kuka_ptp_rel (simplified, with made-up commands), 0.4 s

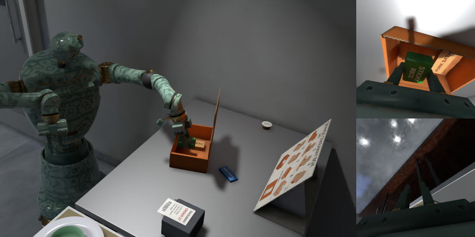R joints 138 41 -107 123 120 -99 123, 513 -174 94, 37 -9 -93, 22 97 -1, 26. L joints 120 23 -99 42 116 -105 95, 746 328 96, 25 24 -94, -70 71 0, 55. Torso joints 176. Base. Camera 1673 -431 980, -67 51 -54, 57 82 6

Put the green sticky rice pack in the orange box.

R: PTP_REL {A1 -0.07, A2 0.06, A3 -0.03, A4 0.06, A5 -0.10, A6 0.05, A7 -0.01}
L: PTP_REL {A1 -4.67, A2 1.67, A3 -2.20, A4 3.99, A5 -4.17, A6 7.34, A7 0.23}
L: GRIP(51.2)
